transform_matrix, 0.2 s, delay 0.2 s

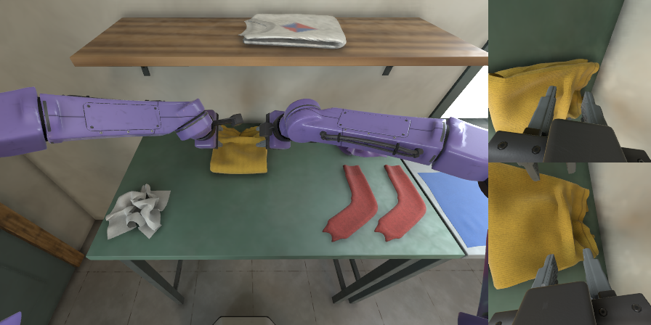R 625 -54 82, 59 36 -72, 78 -1 63, 39. L 626 82 81, 62 -16 -77, 78 -1 63, 38. Base. Head 0 48. Camera 129 0 513, 67 0 -74, 0 -100 0
right matrix: -0.219 0.777 0.590 0.625 0.932 -0.012 0.361 -0.054 0.288 0.629 -0.722 0.082; gripper: 0.039
left matrix: 0.107 0.778 0.619 0.626 0.987 -0.010 -0.158 0.082 -0.116 0.628 -0.769 0.081; gripper: 0.038
base: 0.000 0.000 0.000
head: 0.000 0.837

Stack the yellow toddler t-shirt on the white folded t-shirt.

right matrix: -0.204 0.867 0.455 0.579 0.899 -0.018 0.437 -0.050 0.387 0.499 -0.776 0.076
left matrix: 0.023 0.866 0.499 0.580 1.000 -0.019 -0.013 0.083 -0.002 0.499 -0.867 0.075
